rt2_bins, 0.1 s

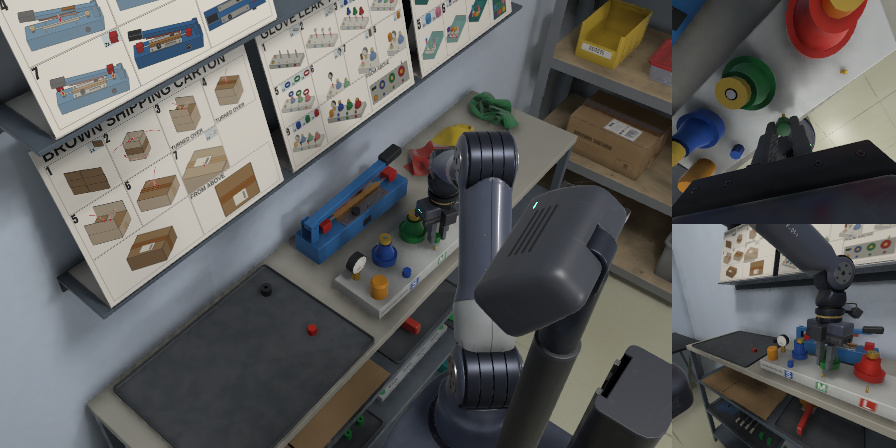R 386 -364 928, -1 0 -100, -42 -91 0, 20. Base. Camera -157 665 2114, 45 -54 -71, -77 -64 0

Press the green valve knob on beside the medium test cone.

0 128 128 128 128 128 128 231 128 128 128
